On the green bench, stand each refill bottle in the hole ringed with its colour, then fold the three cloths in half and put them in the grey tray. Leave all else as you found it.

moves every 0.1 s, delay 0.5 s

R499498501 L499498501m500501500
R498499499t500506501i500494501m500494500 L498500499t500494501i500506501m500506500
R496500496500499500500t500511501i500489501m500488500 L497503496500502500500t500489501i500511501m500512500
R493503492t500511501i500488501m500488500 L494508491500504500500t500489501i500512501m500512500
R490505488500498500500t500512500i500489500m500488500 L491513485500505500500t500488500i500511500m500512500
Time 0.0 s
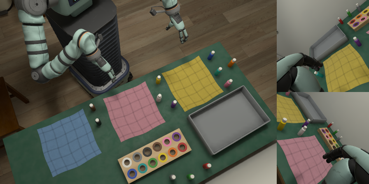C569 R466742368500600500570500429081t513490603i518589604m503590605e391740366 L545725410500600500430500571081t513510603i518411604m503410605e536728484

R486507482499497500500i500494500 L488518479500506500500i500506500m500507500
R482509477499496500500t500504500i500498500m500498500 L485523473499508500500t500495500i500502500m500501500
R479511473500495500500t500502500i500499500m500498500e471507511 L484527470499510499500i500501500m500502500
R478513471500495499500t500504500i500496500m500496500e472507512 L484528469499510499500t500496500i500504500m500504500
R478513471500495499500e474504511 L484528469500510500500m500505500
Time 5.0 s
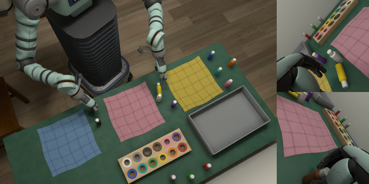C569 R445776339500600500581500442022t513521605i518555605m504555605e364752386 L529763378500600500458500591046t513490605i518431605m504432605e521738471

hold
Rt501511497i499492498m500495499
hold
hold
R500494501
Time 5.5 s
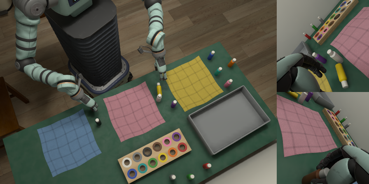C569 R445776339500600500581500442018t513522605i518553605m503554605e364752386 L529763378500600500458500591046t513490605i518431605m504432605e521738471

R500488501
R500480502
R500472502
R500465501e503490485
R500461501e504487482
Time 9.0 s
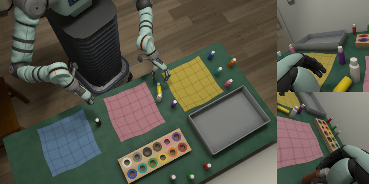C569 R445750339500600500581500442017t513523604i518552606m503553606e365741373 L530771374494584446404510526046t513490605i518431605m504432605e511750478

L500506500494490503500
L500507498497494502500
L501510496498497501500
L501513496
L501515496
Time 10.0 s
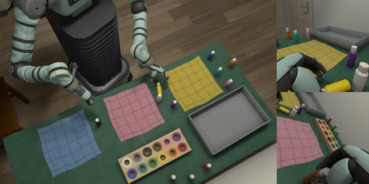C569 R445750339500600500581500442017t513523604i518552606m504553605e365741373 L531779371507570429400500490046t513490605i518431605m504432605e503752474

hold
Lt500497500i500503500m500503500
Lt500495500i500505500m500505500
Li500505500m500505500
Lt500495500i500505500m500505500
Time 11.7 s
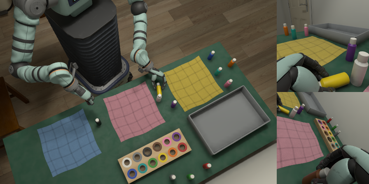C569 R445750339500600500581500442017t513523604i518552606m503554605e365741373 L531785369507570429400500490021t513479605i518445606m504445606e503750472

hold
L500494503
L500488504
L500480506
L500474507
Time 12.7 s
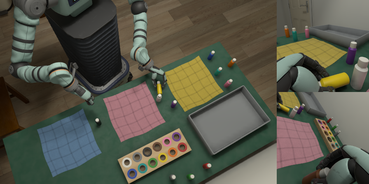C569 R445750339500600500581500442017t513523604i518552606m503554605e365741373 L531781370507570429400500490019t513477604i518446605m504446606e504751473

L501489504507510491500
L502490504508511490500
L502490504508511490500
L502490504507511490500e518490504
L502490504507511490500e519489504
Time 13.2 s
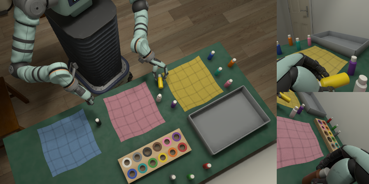C569 R445750339500600500581500442017t513523604i518552606m503554605e365741373 L531768374507572430400502492019t513477604i518446605m504446606e505752476

L502490504508511490500
L502490504508511490500
L501490504508511490500
L502490504508511490500
L503490504508511490500
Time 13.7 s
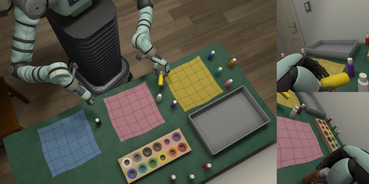C569 R445750339500600500581500442017t513523604i518552606m503554605e365741373 L532763375508580440403520514019t513477604i518447605m504446606e513749478

L503491505507511490500m500505498
L502491505507511490500e518484504
L503491504508511490500
Rt502511497i499492497 L504491504508511490500
L504492504508511490500
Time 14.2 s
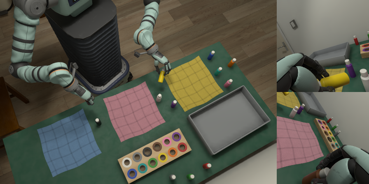C569 R445750339500600500581500442017t513523604i518552606m503554605e365741373 L533759377513586451414534538019t513477604i518447605m504446606e521743481

L505492504508511490500
Rt501510498i500493498 L506492504508511490500
Rt501508498i500495498m500497499 L505493504508511490500
L506494504508511490500
L506494504508511490500
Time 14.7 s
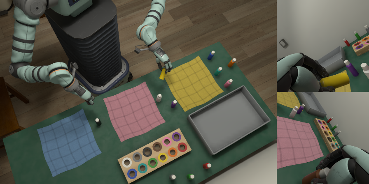C569 R445750339500600500581500442017t513523604i518552606m503554605e365741373 L535755379521589460432543560018t513477604i518447605m503446605e530735483

Rt500508498 L507495504508511490500
L507495504508511490500e511480503
L507496504508511491500e510480502
L507496503507511491500e509482502
L507497503507511490500e507483501
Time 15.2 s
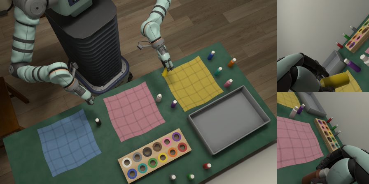C569 R445750339500600500581500442017t514522605i517552605m503553605e365741373 L539752381532590469456543579018t513477604i518447605m503446605e537727485

L507498503508511490500
L507498503508511490500
L508498503508511490500
L508498502508511490500
L508499502508511490500
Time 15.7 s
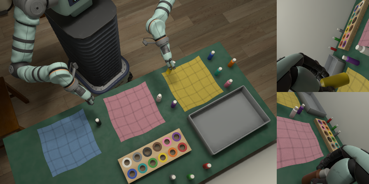C569 R445750339500600500581500442018t514522604i517552605m503553605e365741373 L543750383542587474481536591018t513477604i518447605m503446605e543717487

L507500503508511490500
L507499503508511490500
L508499503508511490500
L507500502507510491500
L506499502506509492500
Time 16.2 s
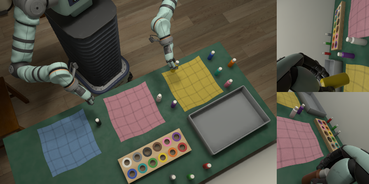C569 R445750339500600500581500442018t514522604i517552605m503553605e365741373 L548750384554581477507523597018t513477604i518447605m503446605e546708487

Rt499508498 L504498502504505495500
hold
hold
hold
hold
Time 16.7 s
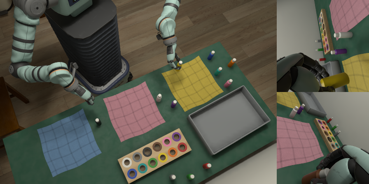C569 R445750339500600500581500442018t514522604i517552605m503553605e365741373 L552750384564573476530505595018t513477604i518447605m503446605e547701487

hold
L499499501
Rt500509498i500494499
hold
hold
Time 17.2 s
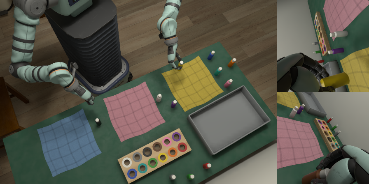C569 R445750339500600500581500442018t513522604i517552605m503553605e365741373 L554750384566571476535500594018t513477604i518447605m503446605e547699486

Rt500510498 B503499498
Ri499494498m501496499 B510495493
B520489485
B531484477
Rt501511497 B541479471
B548475466
B552471462
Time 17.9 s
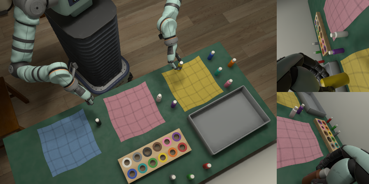C569 R445750338500600500581500442017t512523604i518552606m503553605e365741372 L553750383566571475535500594018t513477604i518447605m503446605e547699485

L498498500500500499500 B555470459
B556470459
B554471460
B551472463
B545476467
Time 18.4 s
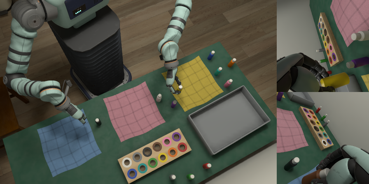C569 R437750313500600500575500433017t512523604i517552605m504553606e361741358 L550751347563571469544500590018t513477604i518447605m503446605e553699454

B537480473
B528485479
B518491487
hold
L501497505
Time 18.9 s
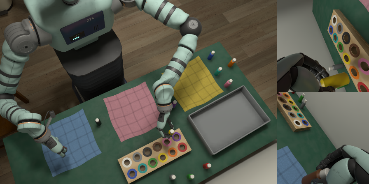C569 R420750280500600500564500423017t512523604i517552605m504553606e352741336 L536751297558571460557500582018t513477604i518447605m503446605e556699402

hold
hold
Rt502510498i500493498
hold
hold
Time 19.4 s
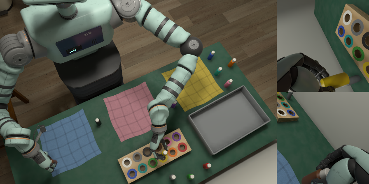C569 R413750269500600500560500420017t512523604i517552605m504553606e346741327 L530751279556571457562499579018t513477604i518447605m503446605e556699379

hold
hold
hold
L501503500
L501508498
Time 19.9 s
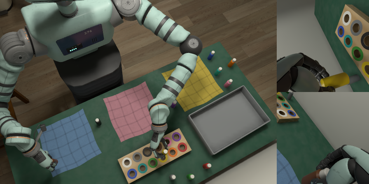C569 R413750269500600500560500420017t513522605i518552605m504553606e347741327 L530751280556571457562500579018t513477604i518447605m503446605e555699379

L502515497500500501500
L503520496499500501500
L502521497499500501500
L501519499
L500516499
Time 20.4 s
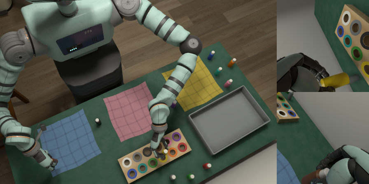C569 R413750270500600500560500420017t513522605i518552605m504553606e347741327 L530752280556571456562500579018t513477604i518447605m503446605e555700379

L501515500
L500512501
L500509502
L500504502
hold
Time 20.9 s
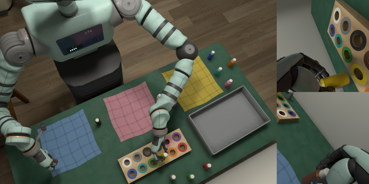C569 R413750270500600500560500420017t513522605i518552605m504553606e347741327 L531763278555571456562501579018t513477604i518447605m503446605e553707378

hold
L499502501
L499505500
L500507501
L500508501
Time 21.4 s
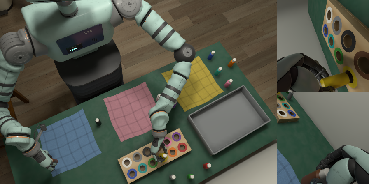C569 R413750270500600500560500420017t513522605i518552605m504553606e347741327 L531768277555571456562501579018t513477604i518447605m503446605e551711377

L500508501
L500509502
L499508502
L500506501
L500503501
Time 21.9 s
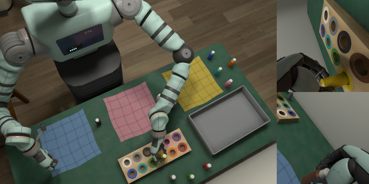C569 R413750270500600500560500420017t513522605i518552605m504553606e347741327 L531771277555571456562501579018t513477604i518447605m503446605e550713377

hold
hold
hold
Lt501495499i499503499m500503499
Lt501500500i500499500m500501500
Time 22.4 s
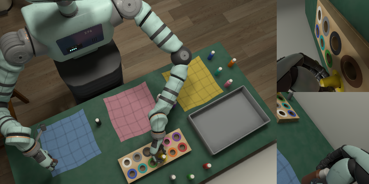C569 R413750270500600500560500420017t513522605i518552605m504553606e347741327 L531776277555571456562501579018t513477604i518447605m503446605e549717377

Lt500501500m500499500
Lt500501500i501498500m500498500
Lt500502500i500498500m500497500
Lt500503500i500497500m500497500
Lt500508500i500491500m500491500
Lt501507500i500491500m500491500
hold
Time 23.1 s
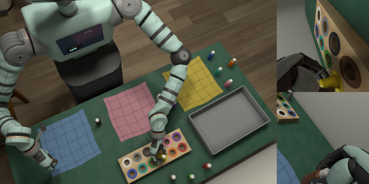C569 R413750270500600500560500420017t513522605i518552605m504553606e347741327 L531776277555571456562501579021t512479604i518446605m503445606e548717377

hold
hold
hold
hold
hold
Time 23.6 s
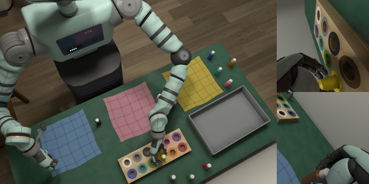C569 R413750270500600500560500420017t513522605i518552605m504553606e347741327 L531776277555571456562501579037t512486604i518436605m503436606e548717377

L499494502
L498489503
L497482504
L496476505
L495473506e508482501
L496473508500500501500
L497474514500497503500
L499477520501494506500
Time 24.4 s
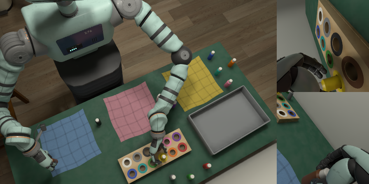C569 R413750270500600500560500420017t513522605i518552605m504553606e347741327 L531774278555571456562501579040t513487604i518435605m503434606e549716378

L502481526502491509500
L505485531503489510500
L505487533503489511500
L505489533503489511500t500502500i500497500m500498500
L504492533503488511500t500503500m500497500
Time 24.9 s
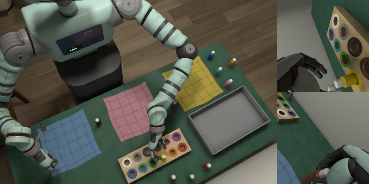C569 R413750270500600500560500420017t513522605i518552605m504553606e347741327 L528761282554572457560502580040t513487604i518435605m503434606e554708380

L502494534503488511500i500497500
L501496535503488511500e509492522
L501498535503488511500
L501499535503488511500
L501499535503488511500
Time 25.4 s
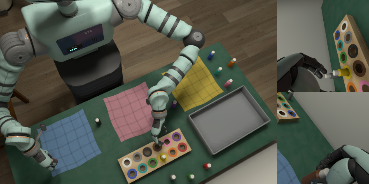C569 R413750270500600500560500420017t513522605i518552605m504553606e347741327 L530754298546583470543508590041t513487604i518434605m503434606e561704392

L500498535503488512500
L500498535503489511500
L500499535503489511500
L501499535503488511500
L501499535503488511500
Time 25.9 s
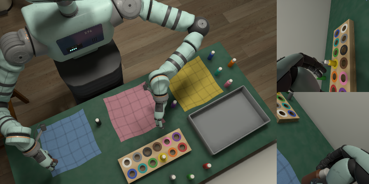C569 R413750270500600500560500420017t513522605i518552605m504553606e347741327 L530753317533593484520510598046t513490604i518432605m503431606e566701405

L500500534503489511500
L500505530503491510500
L500511525503493507500
L500517517502496504500
L500520509
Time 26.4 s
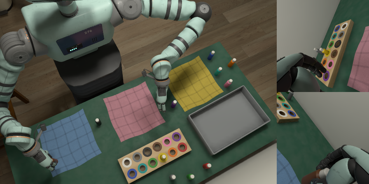C569 R413750270500600500560500420017t513522605i518552605m504553606e347741327 L530753337515599494496507600046t513490604i518432605m503431606e568695420

L500517503
L500511501
L499505501
hold
hold
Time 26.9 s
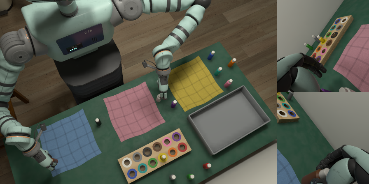C569 R413750270500600500560500420017t513522605i518552605m504553606e347741327 L530758351500600499480501598046t513490604i518432605m503431606e568691432

R504499502
R510499503500499500500i500494498m500495498
R518499504500498500500
R526500505500497500500
R536500507500496500500e526505488
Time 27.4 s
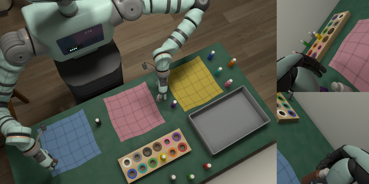C569 R413750270500600500560500420017t513522605i518552605m504553606e347741327 L530764352500600500480500598046t513490604i518432605m503431606e568695432

R543500509500496500500e533506486
R547500510500495500500t500511497i499494498e535505486
R548500509500495500500t500512497e537504487
R549500509500495499500
R549501510500495499500
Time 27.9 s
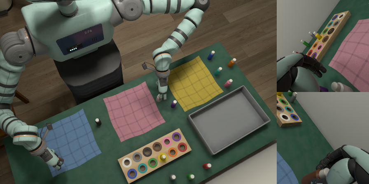C569 R421751271500600500562500421017t514522605i518551605m504553605e352742324 L530764352500600500480500598046t513490604i518432605m503431606e568695432

R549500510499495499500
R548500510499495500500
R548501510500495500500
R549501509500495499500
R549500509500495499500
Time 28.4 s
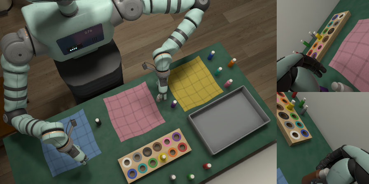C569 R447752276499600500568501427017t513523605i518552605m504553605e371744316 L530764352500600500480500598046t513490604i518432605m503431606e568695432

R548500509500495499500
R548500509500495499500
R548501510500495499500
R548501510499495499500e535478496
R548501509499495499500e532468491
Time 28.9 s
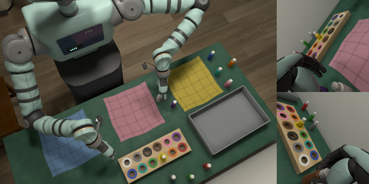C569 R474753280498600500575501434017t513523605i518552605m504553605e393742313 L530764352500600500480500598046t513490604i518432605m503431606e568695432

R547500508500495499500e535470498
R544501507500496499500e538476509
R537507507500496499500
R528513506
R517519503
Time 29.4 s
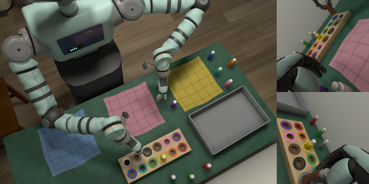C569 R502754286498600500581501441017t513523605i518552605m504553605e414733312 L530764352500600500480500598046t513490604i518432605m503431606e568695432

R507521501
R501517500500499499500
R499511501
R499505501500500499500
hold
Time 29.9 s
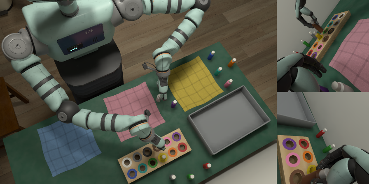C569 R525758289498600499585502448017t513523605i518552605m504553605e433721316 L530764352500600500480500598046t513490604i518432605m503431606e568695432

R498499500
hold
hold
hold
R497498501
